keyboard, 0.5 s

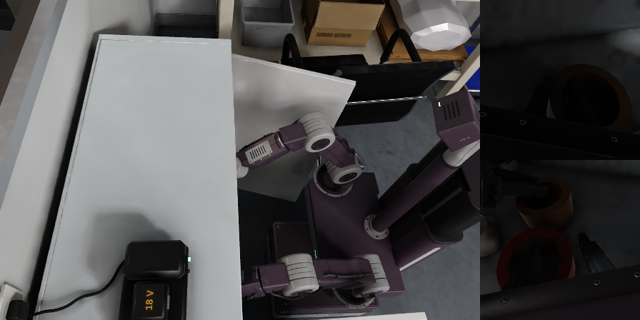R -95 1094 411, -61 62 -50, -63 0 77, 56. L -210 1109 283, -70 60 39, 49 0 87, 27. Camera 1147, 7 85 52, 100 -8 0

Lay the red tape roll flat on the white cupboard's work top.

R> a1 f13 s2 i1 l1 L> s1 x27
